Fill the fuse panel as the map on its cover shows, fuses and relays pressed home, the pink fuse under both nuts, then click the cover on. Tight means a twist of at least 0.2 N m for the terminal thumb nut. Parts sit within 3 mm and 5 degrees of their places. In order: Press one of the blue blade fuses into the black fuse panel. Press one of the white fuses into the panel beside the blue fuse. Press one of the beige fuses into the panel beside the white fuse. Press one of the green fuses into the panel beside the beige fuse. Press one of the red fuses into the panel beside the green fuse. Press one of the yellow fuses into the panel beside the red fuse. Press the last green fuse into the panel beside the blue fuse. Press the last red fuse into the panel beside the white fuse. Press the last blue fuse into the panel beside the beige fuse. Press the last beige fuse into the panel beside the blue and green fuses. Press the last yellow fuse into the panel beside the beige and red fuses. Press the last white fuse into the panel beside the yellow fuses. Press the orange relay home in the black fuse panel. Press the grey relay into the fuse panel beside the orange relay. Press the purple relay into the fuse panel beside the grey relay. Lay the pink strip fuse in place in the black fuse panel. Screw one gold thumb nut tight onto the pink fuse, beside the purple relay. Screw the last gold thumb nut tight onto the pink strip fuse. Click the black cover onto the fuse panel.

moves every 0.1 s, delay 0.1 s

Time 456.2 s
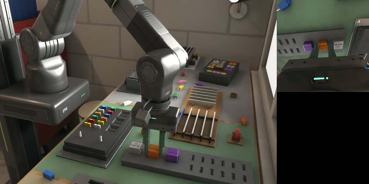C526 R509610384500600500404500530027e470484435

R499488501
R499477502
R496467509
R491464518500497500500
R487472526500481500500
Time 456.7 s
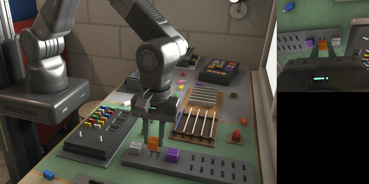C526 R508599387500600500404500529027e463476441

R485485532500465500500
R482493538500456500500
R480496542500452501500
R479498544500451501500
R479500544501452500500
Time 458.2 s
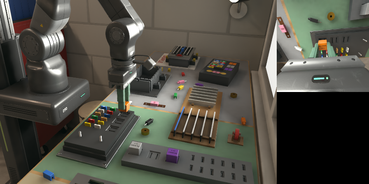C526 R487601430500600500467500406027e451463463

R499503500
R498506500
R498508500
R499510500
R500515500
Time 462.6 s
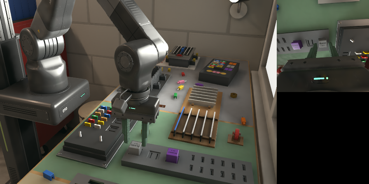C526 R497606388500600500404500530038e462477438

R500509500
R499506501
R500502501500500500463
hold
R500499501
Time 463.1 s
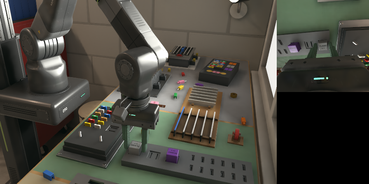C526 R497610388500600500404500530038e464479436

hold
hold
hold
R499498501
R499489501
R499478502
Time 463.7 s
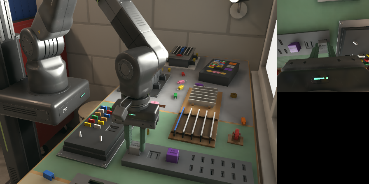C526 R497609388500600500404500530027e464479437

R497467507
R494462513500497500500
R492471518500481500500
R490485522500464500500
R489494526500456501500
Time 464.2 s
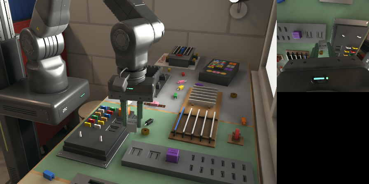C526 R494594394500600500401500510027e455470445

R488496528500454500500
R487498530500453500500
R486499530500453500500
R488501527500453500500
R490503524500455500500
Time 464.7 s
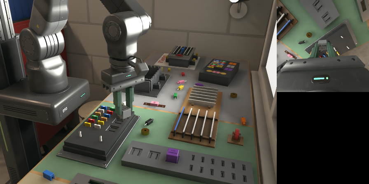C526 R488593409500600500428500430027e449464455

R490508524500466500500
R489512523500478500500
R492515515500490500500
R497515507500497500500
R499510502
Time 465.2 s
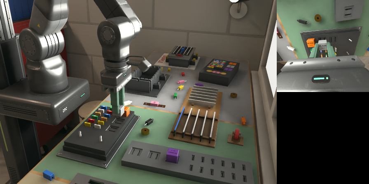C526 R483600419500600500467500406027e450464458

hold
hold
hold
R500502500
R500506500
R500508500501501500500
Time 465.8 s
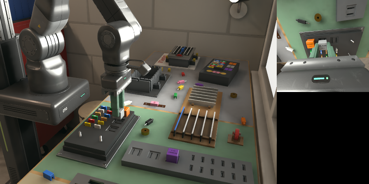C526 R483601419500600500467500406027e451464457

R499510500
R499514501500500500500
R499520501
R499520501
hold
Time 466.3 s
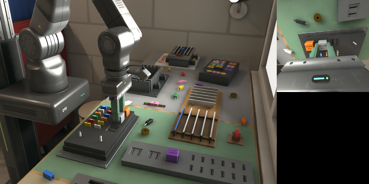C526 R483605419501600500467500406027e455466455

R499508501
R499501501
R499500501
R499499501
hold
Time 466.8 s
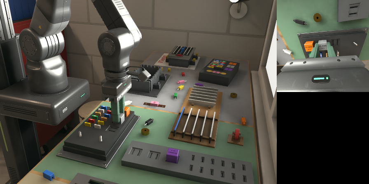C526 R483606419501600500467500406027e454467455

hold
R499499501501500501510
R499499501501500501508
hold
hold
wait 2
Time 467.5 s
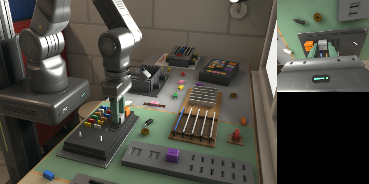C526 R483605419500600500467500406035e454466455

R500494500
R500484500
R505478495499503500503
R515478484499507500500
R523483476500518500500
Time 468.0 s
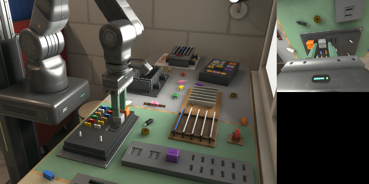C526 R485599417500600500464500407035e451464457

R526491473501534500500
R529496471500543500500
R532498467500546500500
R534499465500546500500
R534501465499546500500
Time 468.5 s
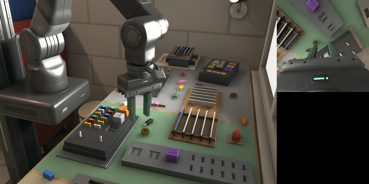C526 R501595401500600501412500452038e457469451

R531502468499546500500
R526502473499547499500
R523506476499538499500
R523513476500521499500
R519518480500507499500
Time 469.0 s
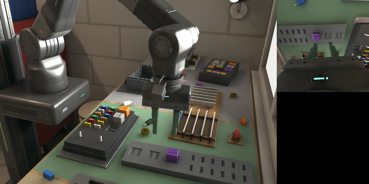C526 R517597385500600500404500527038e468480440

R510519490
R502513498499500500500
R499505501
hold
hold
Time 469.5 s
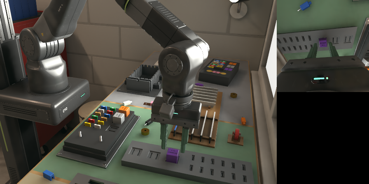C526 R521604380500600500405500530038e474487435

hold
R500505501
R500511501
R499512501
R499509501
R500505501
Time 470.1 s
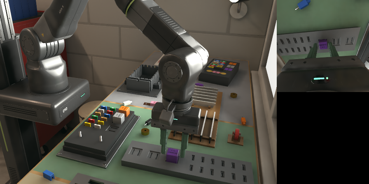C526 R521609380500600500404500530038e475489434

R500502501500500500463
hold
hold
hold
hold
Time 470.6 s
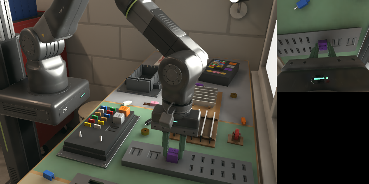C526 R521610380500600500404500530027e476490434

hold
R499497501
R499488501
R498477502
R492467506
R484464511500497500500
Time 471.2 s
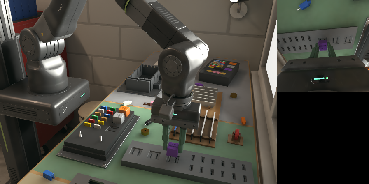C526 R520603381500600500404500530027e474487435

R477472516500482500500
R471485520501465500500
R466493524501455500500
R462495526500452500500
R460497528500452500500
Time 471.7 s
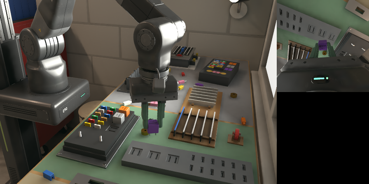C526 R505593391500600501403501476027e462475443

R460500528500452500500
R464502525500451501500
R468503522500453501500
R470507521500466500500
R471511519500481500500
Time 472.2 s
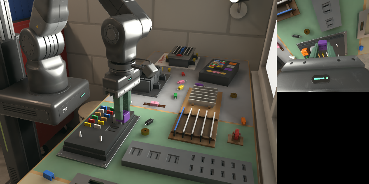C526 R486594404500600500456500410027e450466452

R481515513500492500500
R492515506
R498510502
hold
hold
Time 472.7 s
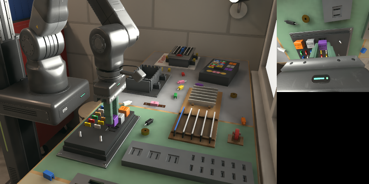C526 R479601409500600501466501406027e450466452

hold
R500502500
R500506500499500500500
R500508500
R500510501
R499514501
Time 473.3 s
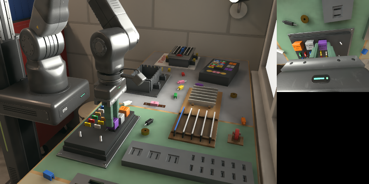C526 R480603409500600500466500406027e451467450

R499520500
R499520500
hold
R499508501
R499501501
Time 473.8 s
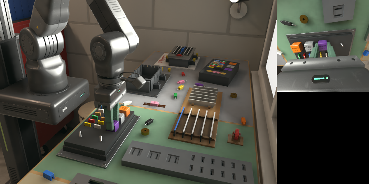C526 R480606409500600500467500406027e454468449

R499499501
hold
hold
R499499501500500501510
R499499501500500501508
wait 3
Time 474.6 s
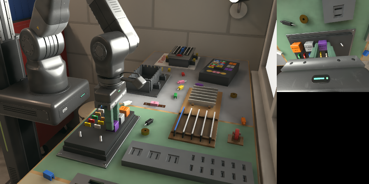C526 R480606409500600500467500406035e453468449

hold
R500494500
R499483500
R505477509500500499495
R514477525
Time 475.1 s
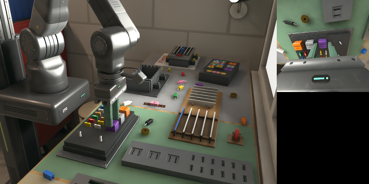C526 R480601409500600500467500406035e451466451

R523483538
R527491544500499500500
R528497546
R528499547501498500500
R529500547
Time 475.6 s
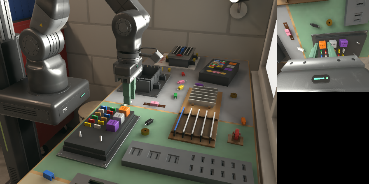C526 R493595430500600499468499405030e449462464

R529501547500499500500
R529504546500499500500
R528508546501498499500
R525516541
R520526533
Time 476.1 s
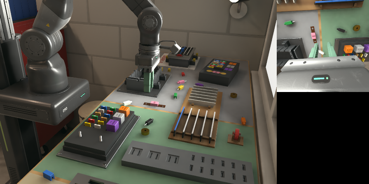C526 R509597455500600499471499404030e456464476

R514529521
R506525509
R501516502
R499507500500500500500
hold
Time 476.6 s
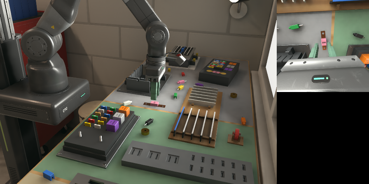C526 R514609463500600500471500404030e469471480

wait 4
R498499500
hold
hold
hold
R499507498
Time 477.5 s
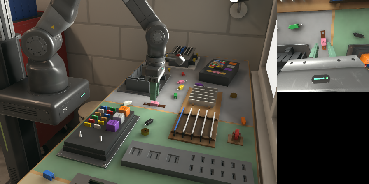C526 R514609463500600500471500404030e469471480

R500513497
R500514498500499500500
R499511499
R499507499
R499504499
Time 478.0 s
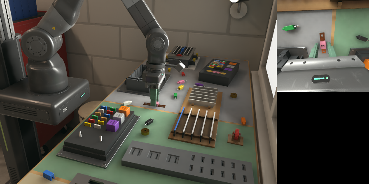C526 R514615462500600500472500404030e474474479

hold
hold
R499499500500500499471
hold
hold
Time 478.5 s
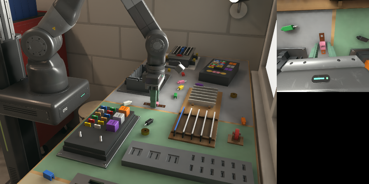C526 R514616462500600500472500404027e475475479

hold
R500497500
R499489500
R498478499
R494466495
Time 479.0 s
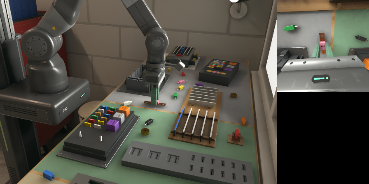C526 R514613461500600500472500404018e473474479

R490460488
R482464476
R475474466500501501500
R471485461
R469492459500501500500
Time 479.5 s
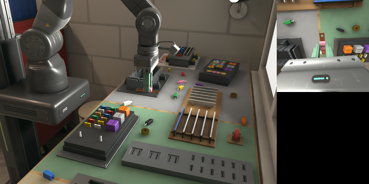C526 R503595447500600500471500404018e454463473

R468497458500502500500
R467499458
R468500458
R469500457499501500500
R468500457
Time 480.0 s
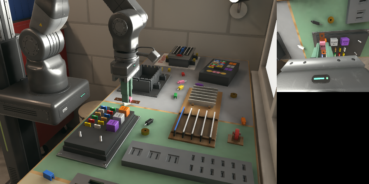C526 R488595427500600501469501405018e448462465

R468500458499501501500
R468501458499501501500
R469503458499501500500
R471506460
R475509465
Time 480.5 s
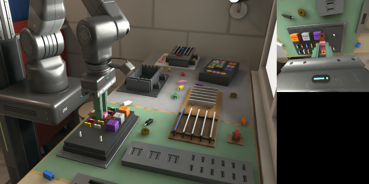C526 R471595404501600501467501406018e443463453

R484513478
R493515492500501501500
R499510499
hold
hold
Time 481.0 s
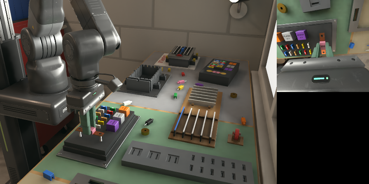C526 R465601396500600501466500406018e444466444

hold
hold
hold
R500499502
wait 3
R499502501499499500500
R499504502
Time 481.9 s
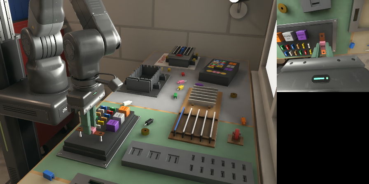C526 R465602396500600500467500406018e444466444

R499506502
R499506501
R500508500
R500509500
R500507500
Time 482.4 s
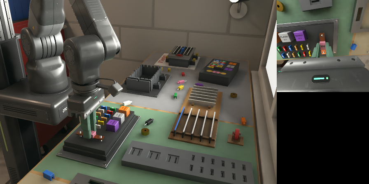C526 R465606396500600500467500406018e447468441

R499504501
R499502501
hold
hold
R500499501
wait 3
R499500501500500500513
hold
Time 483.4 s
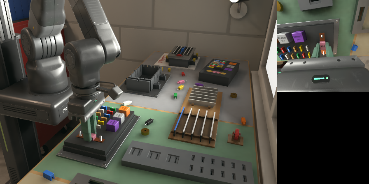C526 R465607396500600500467500406018e447469440

hold
hold
R500499500
hold
R500496501
R500487501
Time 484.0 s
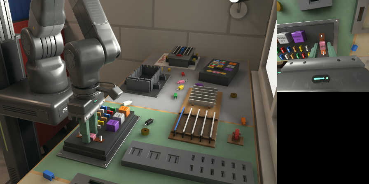C526 R465607396500600500467500406031e447469440

R504478503500498499505
R515474509500494499500
R524477514500486500500
R528485515500470500500
R530493515500458500500
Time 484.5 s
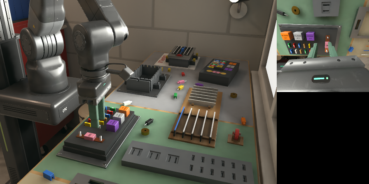C526 R472596400500600500483500401036e444464449

R533497517500453500500
R536499519500452500500
R536501519500453500500
R532503518500454500500
R528505515500455499500
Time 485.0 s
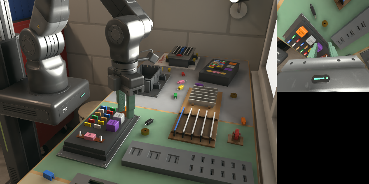C526 R491596409500600500565500424036e451466454

R525511513500462499500
R524522513500480500500
R520528511500494500500
R510525506
R502516502
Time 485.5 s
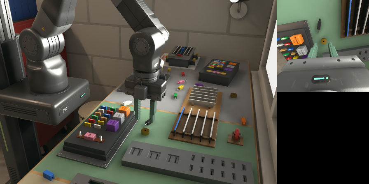C526 R504607416500600500592500460036e465473454

R499507501
hold
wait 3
R499499500
R499499499
hold
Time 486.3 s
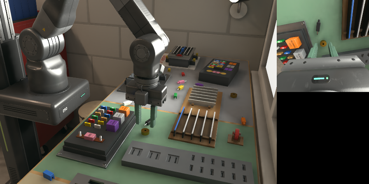C526 R504609416500600500591500459036e467474453

hold
hold
R498505499
R498511498
R499513498
R499509499
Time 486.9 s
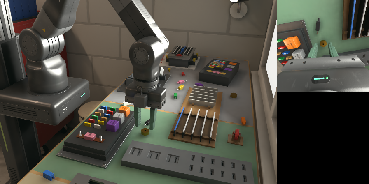C526 R504611415500600500591500459036e468475452

R499505500500501500500
R499502501500501500465
hold
hold
hold
